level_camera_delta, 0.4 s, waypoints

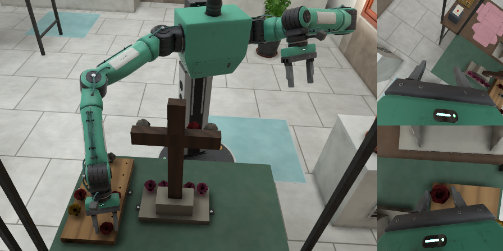R -249 980 576, 9 91 -41, -98 0 -21, 54. L 409 543 888, 20 87 -46, -92 0 -39, 72. Base. Camera 1845, 3 65 76, 100 -4 0

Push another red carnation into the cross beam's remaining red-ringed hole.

R499501500500500500472 L500500500 B500500500
